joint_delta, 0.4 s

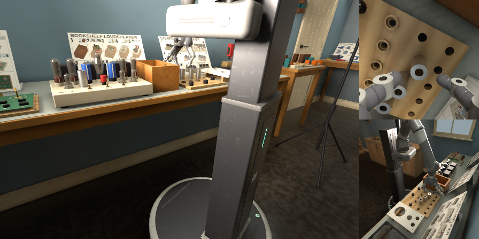R joints 50 44 15 108 -29 37 -39, 466 -323 930, -1 0 -100, 99 13 -1, 56, tips 0 -40 176, 30 122 159, 0 38 178, -30 122 159. Torso joints 884. Base. Camera -289 625 1086, 57 -71 -41, -77 -64 4

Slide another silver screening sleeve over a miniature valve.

R497498499503500494504499t500500500i500503498m500500500r500503497 B500500500
